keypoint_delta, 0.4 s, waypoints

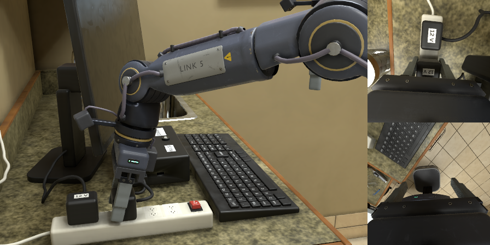R 280 179 847, 0 100 0, 55 0 84, 110. L -121 361 665, -27 96 -6, -21 0 98, 51. Camera 416, 0 30 95, 100 1 0

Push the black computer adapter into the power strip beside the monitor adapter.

R501500499499499501499500501 L501497500501500491497500509
